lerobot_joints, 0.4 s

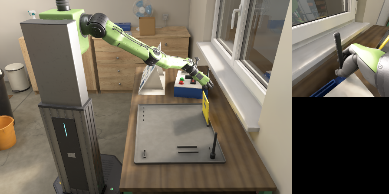R joints 21 50 32 -52 136, 366 -786 93, 44 -42 -79, -76 -64 -9, 27, tips 15 25 125, 24 67 125, 6 67 125, -10 40 66. Torso joints 786. Base. Camera -1111 -653 825, 85 17 -49, 19 -98 -2
{"j1.pos": 20.7, "j2.pos": 50.2, "j3.pos": 32.4, "j4.pos": -52.3, "j5.pos": 135.8, "grip.pos": 28, "thumb_x.pos": 15.3, "thumb_y.pos": 25.2, "thumb_z.pos": 124.8, "index_x.pos": 23.7, "index_y.pos": 67.2, "index_z.pos": 125.3, "middle_x.pos": 5.8, "middle_y.pos": 67.4, "middle_z.pos": 125.5, "ring_x.pos": -9.9, "ring_y.pos": 40.1, "ring_z.pos": 66.1, "t1.pos": 786.1, "forward.pos": 0.0, "left.pos": 0.0, "turn_left.pos": 0.0}

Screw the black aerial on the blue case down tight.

{"j1.pos": 18.1, "j2.pos": 49.9, "j3.pos": 40.0, "j4.pos": -58.8, "j5.pos": 137.9, "grip.pos": 26, "thumb_x.pos": 15.0, "thumb_y.pos": 28.1, "thumb_z.pos": 124.2, "index_x.pos": 23.7, "index_y.pos": 67.0, "index_z.pos": 125.2, "middle_x.pos": 5.8, "middle_y.pos": 67.6, "middle_z.pos": 125.6, "ring_x.pos": -9.9, "ring_y.pos": 40.2, "ring_z.pos": 66.4, "t1.pos": 786.1, "forward.pos": 0.0, "left.pos": 0.0, "turn_left.pos": 0.0}
